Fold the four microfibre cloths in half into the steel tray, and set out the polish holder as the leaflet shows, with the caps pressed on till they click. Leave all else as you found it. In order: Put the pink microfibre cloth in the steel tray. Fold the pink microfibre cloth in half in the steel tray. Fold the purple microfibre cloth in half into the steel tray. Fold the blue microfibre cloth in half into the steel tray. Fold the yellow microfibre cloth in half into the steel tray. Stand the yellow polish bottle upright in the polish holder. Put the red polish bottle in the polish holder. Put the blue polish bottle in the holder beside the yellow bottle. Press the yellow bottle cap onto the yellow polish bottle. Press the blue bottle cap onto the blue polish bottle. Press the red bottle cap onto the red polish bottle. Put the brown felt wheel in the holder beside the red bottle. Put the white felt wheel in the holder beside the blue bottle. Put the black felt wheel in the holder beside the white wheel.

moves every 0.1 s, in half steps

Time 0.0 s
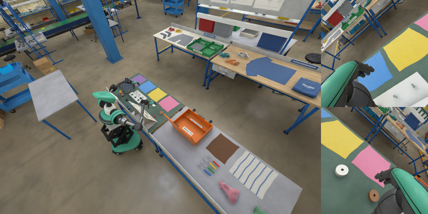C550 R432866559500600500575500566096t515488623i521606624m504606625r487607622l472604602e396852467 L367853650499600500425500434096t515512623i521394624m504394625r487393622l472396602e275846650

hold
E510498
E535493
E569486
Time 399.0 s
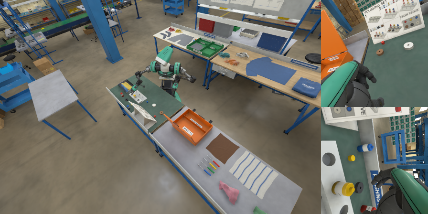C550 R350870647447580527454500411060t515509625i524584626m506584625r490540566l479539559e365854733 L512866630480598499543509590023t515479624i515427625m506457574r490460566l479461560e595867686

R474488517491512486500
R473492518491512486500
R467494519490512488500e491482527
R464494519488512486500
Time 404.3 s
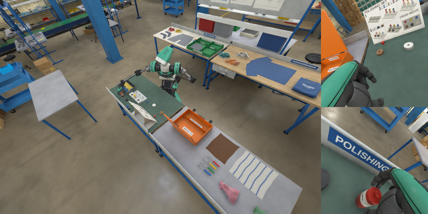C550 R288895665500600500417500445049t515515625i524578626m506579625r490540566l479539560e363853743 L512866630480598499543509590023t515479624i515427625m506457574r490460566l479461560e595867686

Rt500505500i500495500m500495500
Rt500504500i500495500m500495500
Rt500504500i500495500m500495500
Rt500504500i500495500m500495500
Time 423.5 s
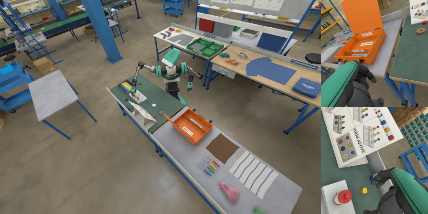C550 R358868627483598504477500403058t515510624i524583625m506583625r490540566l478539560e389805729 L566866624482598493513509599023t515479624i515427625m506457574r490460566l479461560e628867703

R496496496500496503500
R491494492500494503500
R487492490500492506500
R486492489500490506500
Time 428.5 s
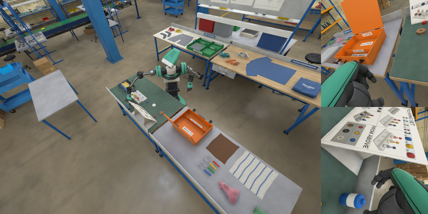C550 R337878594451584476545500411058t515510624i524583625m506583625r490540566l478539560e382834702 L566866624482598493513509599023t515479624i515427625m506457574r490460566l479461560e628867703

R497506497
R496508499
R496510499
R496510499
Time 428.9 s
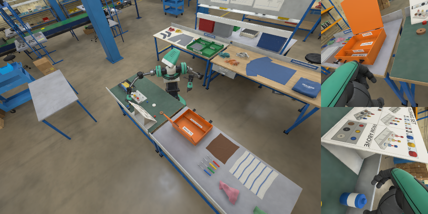C550 R336880593451584476545500411058t515510624i524583625m506583625r490540566l478539560e382835701 L566866624482598493513509599023t515479624i515427625m506457574r490460566l479461560e628867703

R494510497
R494510497
R494510497
R496510499
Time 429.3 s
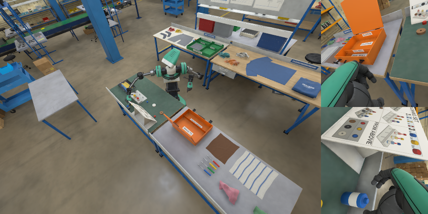C550 R335882593451584476545500411058t515510624i524583625m506583625r490540566l478539560e382837699 L566866624482598493513509599023t515479624i515427625m506457574r490460566l479461560e628867703

R497508497
R496508499
R494508497
R494510497
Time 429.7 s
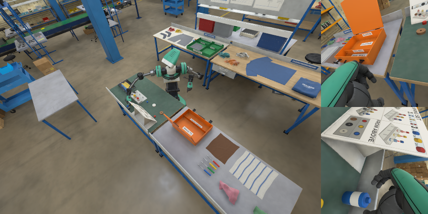C550 R334884592451584476545500411058t515510624i524583625m506583625r490540566l478539560e383838698 L566866624482598493513509599023t515479624i515427625m506457574r490460566l479461560e628867703

R494510497
R496510499
R496508499
R496508499
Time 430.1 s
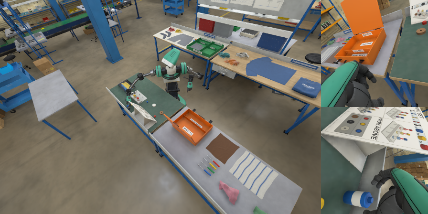C550 R333887592451584476545500411058t515510624i524583625m506583625r490540566l478539560e383839697 L566866624482598493513509599023t515479624i515427625m506457574r490460566l479461560e628867703

R494510497
R496510496
R496510496
R496508499
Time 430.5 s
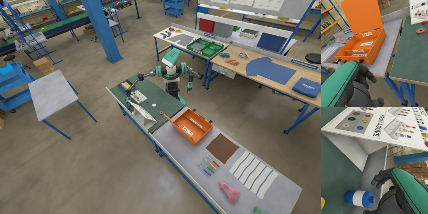C550 R332889591451584476545500411058t515510624i524583625m506583625r490540566l478539560e383841695 L566866624482598493513509599023t515479624i515427625m506457574r490460566l479461560e628867703

R496508499
R496510499
R494510497
R494510497
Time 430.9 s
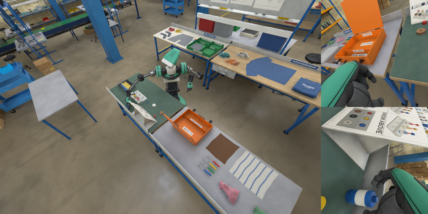C550 R331891590451584476545500411058t515510624i524583625m506583625r490540566l478539560e384842694 L566866624482598493513509599023t515479624i515427625m506457574r490460566l479461560e628867703

R494510497
R496510499
R496508499
R496508499
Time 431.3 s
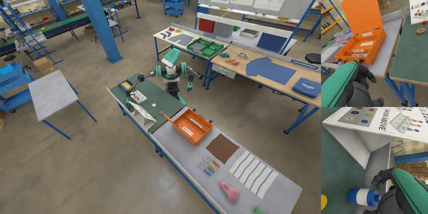C550 R330893590451584476545500411058t515510624i524583625m506583625r490540566l478539560e385844692 L566866624482598493513509599023t515479624i515427625m506457574r490460566l479461560e628867703

R497508497
R496508499
R496506499
hold
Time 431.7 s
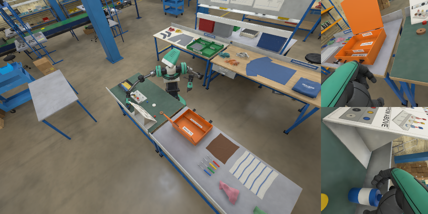C550 R329895589451584476545500411058t515510624i524583625m506583625r490540566l478539560e385845690 L566866624482598493513509599023t515479624i515427625m506457574r490460566l479461560e628867703

hold
Rt500501500i500499500m500499500
Rt500505500i500495500m500495500
hold
Rt500504500i500495500m500495500
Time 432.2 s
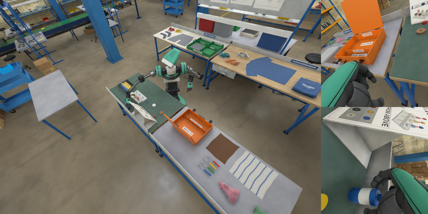C550 R329895589451584476545500411050t515514625i524579625m506579625r490540566l478539560e385845690 L566866624482598493513509599023t515479624i515427625m506457574r490460566l479461560e628867703

Rt500504500i500495500m500495500
Rt500504500i500495500m500495500
Rt500504500i500495500m500495500
Rt500504500i500495500m500495500
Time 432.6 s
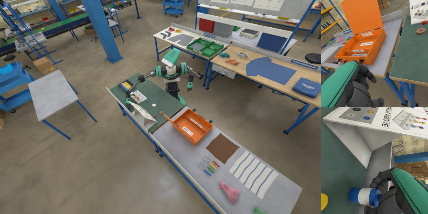C550 R329895589451584476545500411040t515518625i524573626m506573625r490540566l478539560e385845690 L566866624482598493513509599023t515479624i515427625m506457574r490460566l479461560e628867703

Rt500504500i500495500m500495500
Rt500505500i500494500m500495500
Rt500505500i500494500m500495500
Rt500502500i499498500m500499500
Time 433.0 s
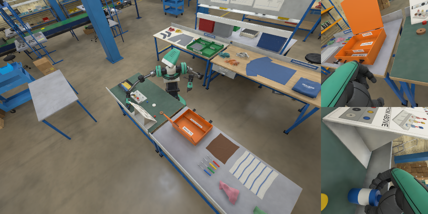C550 R329895589451584476545500411033t515520625i524568626m506568626r490540566l478539560e385845690 L566866624482598493513509599023t515479624i515427625m506457574r490460566l479461560e628867703

Rt501509498i499497499m500498499r500500499l501501499
Rt501516496i499494498m500495498r500500497l501500497
Rt502519495i499491497m500493497l501500497
Rt501517496m500492497r500500497l501500497
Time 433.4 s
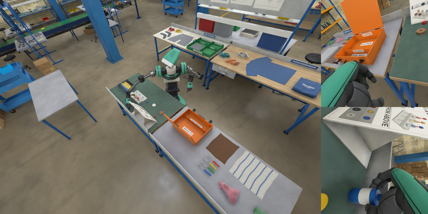C550 R329895589451584476545500411031t515523624i524569625m506568625r490540563l479539557e385845690 L566866624482598493513509599023t515479624i515427625m506457574r490460566l479461560e628867703

Rt501517496i499489497m500491497r500500497l501500497
hold
Rr500500497l500500498
hold
Ri498490498r500501497l500500498
R500498500
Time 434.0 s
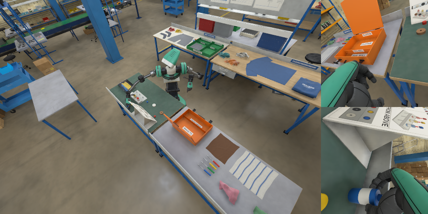C550 R329895589451584476545500411031t515523624i524568625m507568625r490540558l479539553e385845690 L566866624482598493513509599023t515479624i515427625m506457574r490460566l479461560e628867703

R500496500
R501490501t502517496r499501498l500501499
R501482501499498499500
R502472504
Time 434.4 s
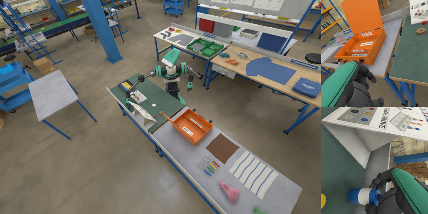C550 R329893589452584475545500411031t515523624i524569626m507568625r490541557l479540552e385845691 L566866624482598493513509599023t515479624i515427625m506457574r490460566l479461560e628867703

R503468506r500502499l500501499
R502468507
R502474507
R503476508
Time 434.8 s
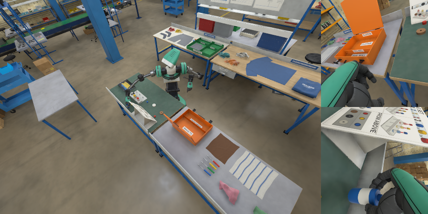C550 R329887591452584475545500411031t515523624i524569626m507568625r490543556l478541551e384842693 L566866624482598493513509599023t515479624i515427625m506457574r490460566l479461560e628867703

R503480508500502500500
R500482511
R499484516500502500500
R496484518500502500500
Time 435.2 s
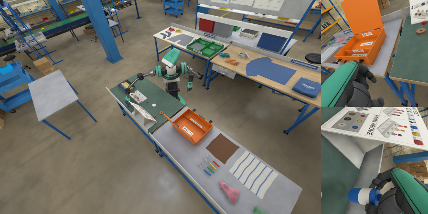C550 R329883594451584476544500410031t515523624i524569626m507568625r490543556l478541551e383839696 L566866624482598494513509599023t515479624i515427625m506457574r490460566l479461560e628867703

R494484521500502500500
R492484526500502500500
R491484527500504500500
R492484529
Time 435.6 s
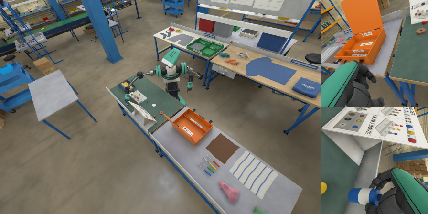C550 R328880599451584477542500409031t515523624i524569626m507568625r490543556l478541551e382834701 L566866624482598493513509599023t515479624i515427625m506457574r490460566l479461560e628867703

R491486530
R490488531500502500500
R490488531
R488488533500502500500
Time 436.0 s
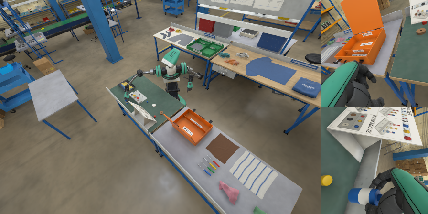C550 R325877605450584477541500409031t515523624i524569626m507568625r490543556l478541551e381829707 L566866624482598493513509599023t515479624i515427625m506457574r490460566l479461560e628867703

R488490533501504499500
R488490533
R491492533500502500500
R491492533500502500500
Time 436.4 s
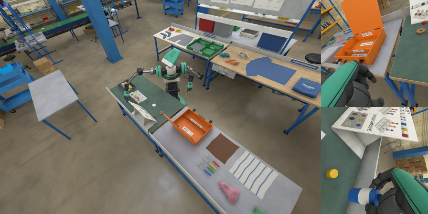C550 R323876613450584478539500408031t515523624i524569626m507568625r490543556l478541551e382824711 L565866624482598494513509599023t515479624i515427625m506457574r490460566l479461560e628867703

R491494533500502500500
R492496531500502500500
R494496530500504500500
R495498528
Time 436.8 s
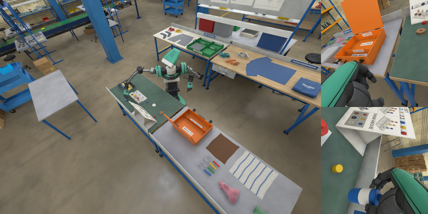C550 R321875619449584479537500407031t515523624i524569626m507568625r490543556l478541551e382820716 L565866624482598493513509599023t515479624i515427625m506457574r490460566l479461560e628867703

R495498528500504500500
R497498530500506500500t500517496l500501500
R495498531500506500500
R497500533501504499500
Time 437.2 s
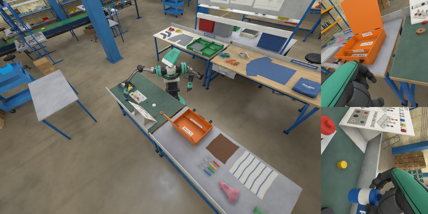C550 R320875626449584481534500406031t515523624i524568626m507568625r490543556l478542551e383817721 L566866624482598493513509599023t515479624i515427625m506457574r490460566l479461560e628867703

R497498533501506499500
R495498534500506500500
R495500534500506500500
R497498533500504500500
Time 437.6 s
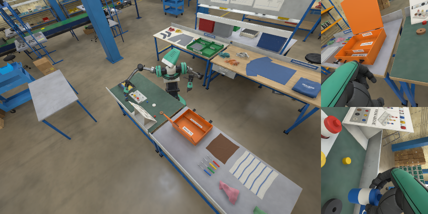C550 R319875633448584484530500405031t515523624i524568626m507568625r490543556l478542551e385815726 L566866624482598493513509599023t515479624i515427625m506457574r490460566l479461560e628867703

R498498534500506500500
R498500534500506500500
R498498534500506500500
R500498533500504500500
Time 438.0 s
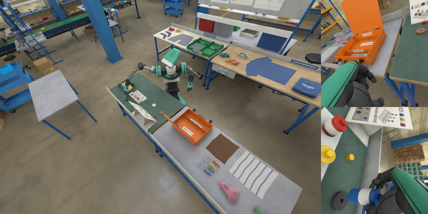C550 R318875640447584485526499403031t515523624i524568626m507568625r490543556l478542551e387813731 L566866624482598493513509599023t515479624i515427625m506457574r490460566l479461560e628867703

R504498531500504500500
R504498531500506500500
R506500528501506499500
R508500527501506499500
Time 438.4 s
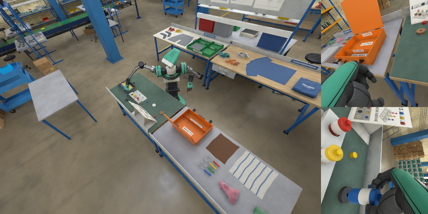C550 R319875646447584488522500402031t515523624i524568626m507568625r490543556l478542551e389810736 L566866624482598493513509599023t515479624i515427625m506457574r490460566l479461560e628867703

R508498524500506500500
R511498524500506500500
R513498521
R516500518500504500500
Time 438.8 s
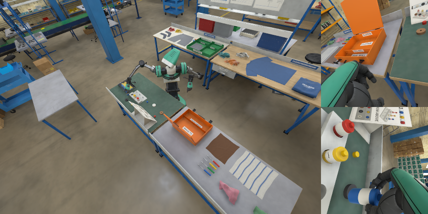C550 R322875651447584489518499402031t515523624i524568626m507568625r490543556l478542551e391807739 L566866624482598493513509599023t515479624i515427625m506457574r490460566l479461560e628867703

R517500516500506500500
R517502516500506500500
R520506516500504500500
R520508516500506500500
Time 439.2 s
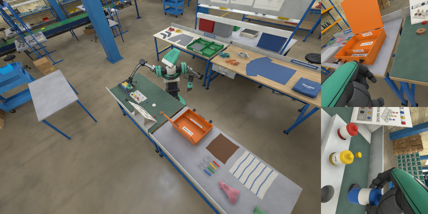C550 R326876655446584492514499401031t515523624i524568626m507568625r490543556l478542551e394804742 L566866624482598493513509599023t515479624i515427625m506457574r490460566l479461560e628867703

R520510516500506500500t502517496m499492497
R519512518501504499500
R520514516501504499500
R522516518500506500500
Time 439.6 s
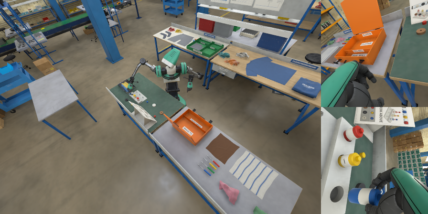C550 R330879659446584494511500401030t515523624i524568626m506568625r490543556l478542551e397800743 L565866624482598493513509599023t515479624i515427625m506457574r490460566l479461560e628867703

R522516518500506500500
R520514516500504500500
R517512514500504500500
R512508511
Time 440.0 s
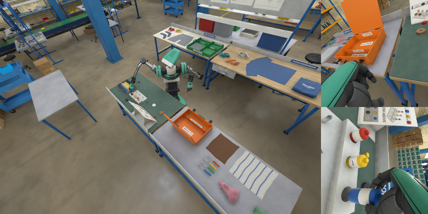C550 R334882662446584496507499400030t515523624i524568626m506568625r490543556l478542551e400796744 L566866624482598493513509599023t515479624i515427625m506457574r490460566l479461560e628867703

R507504504
R503500500
hold
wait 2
R499502499501500499500
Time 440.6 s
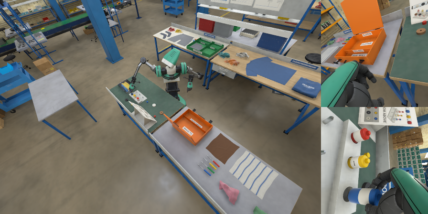C550 R334882662446584496507499400030t515523624i524568626m506568625r490543556l478542551e400796744 L566866624482598493513509599023t515479624i515427625m506457574r490460566l479461560e628867703

R499504499500500497500
R497506497500500497500
R497506497500500497500
R499506499
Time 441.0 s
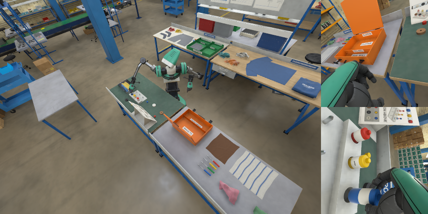C550 R334884662448585496507500400030t515523624i524568626m506568625r490543556l478542551e399797743 L566866624482598493513509599023t515479624i515427625m506457574r490460566l479461560e628867703

R500506500
R501508501
R501510501
R500510500
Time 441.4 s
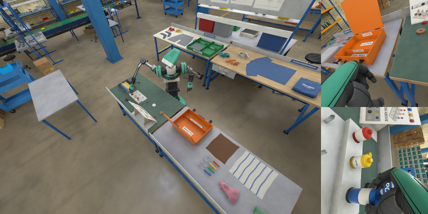C550 R334886662448585496507500400030t515523624i524568626m506568625r490543556l478542551e398798743 L566866624482598493513509599023t515479624i515427625m506457574r490460566l479461560e628867703

R500508500
R500508500
R501508501
R500508500
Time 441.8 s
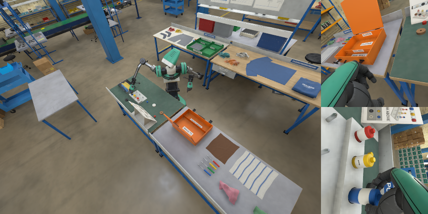C550 R334888662448585496507500400030t515523624i524568626m506568625r490543556l478542551e397799743 L566866624482598493513509599023t515479624i515427625m506457574r490460566l479461560e628867703

R500510500
R500510500t500517496m500492498
R501510501
R500508500
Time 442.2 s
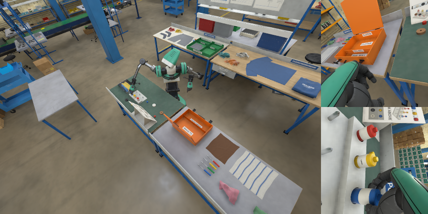C550 R334890662448585496507500400031t515523624i524568626m506568625r490543556l478542551e396800742 L565866624482598493513509599023t515479624i515427625m506457574r490460566l479461560e628867703

R500508500
R500508500
R500510500
R500510500
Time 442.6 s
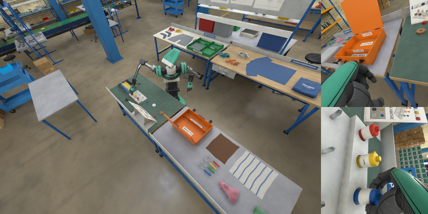C550 R334893662448585496507500400030t514523624i524568626m506568625r490543556l478542551e396801742 L566866624482598493513509599023t515479624i515427625m506457574r490460566l479461560e628867703

R501508501
R500498500
R500498500
hold
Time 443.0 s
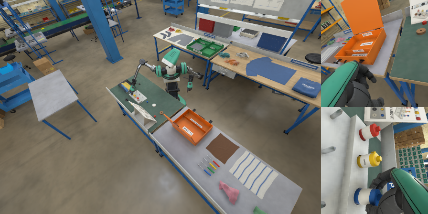C550 R334893662448585496507499400030t514523624i524568626m506568625r490543556l478542551e395801742 L566866624482598493513509599023t515479624i515427625m506457574r490460566l479461560e628867703

hold
hold
hold
Rt502512498i499493498m500494498
Rt500503500i500498500m500498500
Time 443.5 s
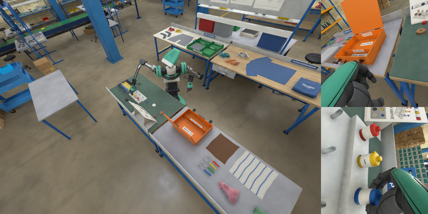C550 R334893662448585496507500400031t514523624i524568626m506568625r490543556l478542551e395801742 L566866624482598493513509599023t515479624i515427625m506457574r490460566l479461560e628867703

Rt500499500i500501500m500501500
Rt500499500i500502500m500502500
Rt500499500i500502500m500502500
Rt500499500i500503500m500503500
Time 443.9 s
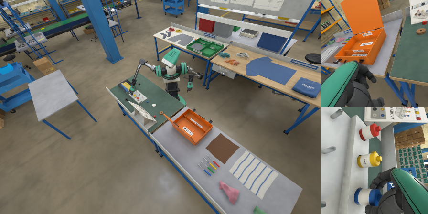C550 R334893662448585496507500400035t514520625i524570626m506570626r490543556l478542551e395801742 L566866624482598493513509599023t515479624i515427625m506457574r490460566l479461560e628867703

Rt500495500i500507500m500507500r500499502l500499501
Rt501490500i500512500m500512500r500498504l501498503
Rt501492500r500499503l501498506
Ri500505500r500499506l500500504
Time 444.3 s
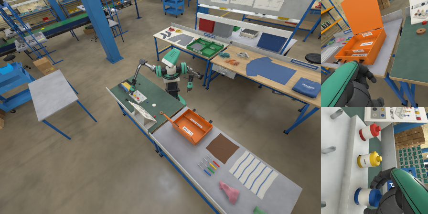C550 R334893662448585496507500400054t515512625i524581626m506581626r490541559l478540554e395801742 L566866624482598493513509599023t515479624i515427625m506457574r490460566l479461560e628867703

Rl500500503
Rr500500504
Rr500500502l501500502
Rr500500502
hold
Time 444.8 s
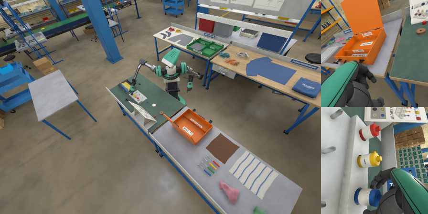C550 R334893662448585496507500400057t515511625i524582626m506583626r490541565l479540558e395801742 L566866624482598493513509599023t515479624i515427625m506457574r490460566l479461560e628867703

Rl500499501
Rr500499501
hold
R501494501
R503488503
R506478503
